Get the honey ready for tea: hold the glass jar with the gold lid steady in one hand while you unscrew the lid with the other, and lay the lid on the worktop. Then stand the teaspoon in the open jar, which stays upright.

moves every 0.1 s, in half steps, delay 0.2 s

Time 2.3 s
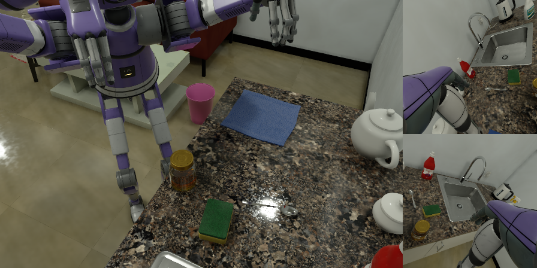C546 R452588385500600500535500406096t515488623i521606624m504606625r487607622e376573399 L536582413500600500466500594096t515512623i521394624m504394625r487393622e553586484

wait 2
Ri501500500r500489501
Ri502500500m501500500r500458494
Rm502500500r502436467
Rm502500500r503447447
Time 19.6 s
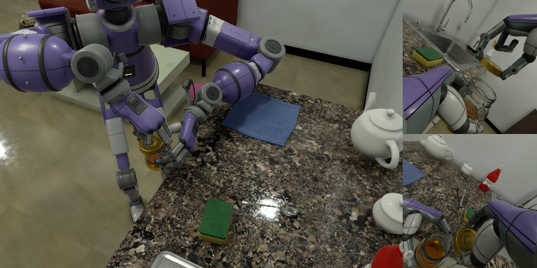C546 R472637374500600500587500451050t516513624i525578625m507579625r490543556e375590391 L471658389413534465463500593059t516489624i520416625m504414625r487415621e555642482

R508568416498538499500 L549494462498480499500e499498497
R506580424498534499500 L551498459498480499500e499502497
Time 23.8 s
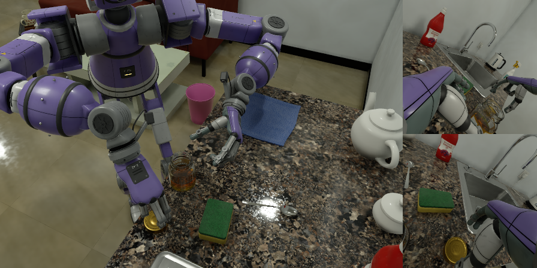C546 R474656345500600500558500418073t515503625i524591626m506590625r490540566e388599386 L504652385422534448445501584076t515510624i518397625m504440609r488435614e559630498

Lm500501495
Lr500499496
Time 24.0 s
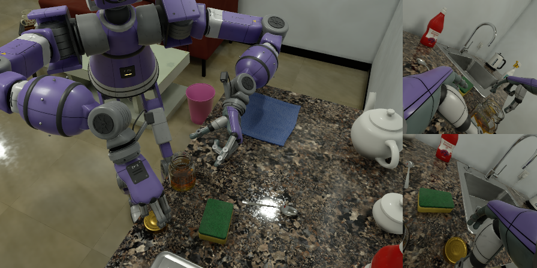C546 R474656345500600500558500418073t515503625i524591626m506590625r490540566e388599386 L504652385422534448445501584071t515512623i516395624m506455579r490460578e559630498

hold
R495494504 L502494496501502498500t500496501i499510502
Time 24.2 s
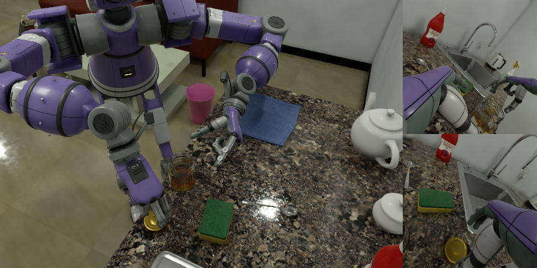C546 R474656345500600500558500418073t515503625i524591626m506590625r490540566e388599386 L504652385422534448445501584071t515512623i516395624m506457575r490460568e559630498

R487482516 L508478489506506492500t500491501i499516501
R481470528 L516464483510512485500t500489501i500517497
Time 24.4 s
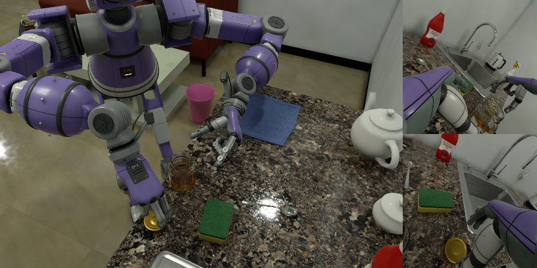C546 R474656345500600500558500418073t515503625i524591626m506590625r490540566e388599386 L504652385422534448445501584071t515512623i516395624m506456575r490460566e559630498

R476464533 L519458481511514479500t500488500i500512492
R475462534 L522458480511516479500t500489495i501511484
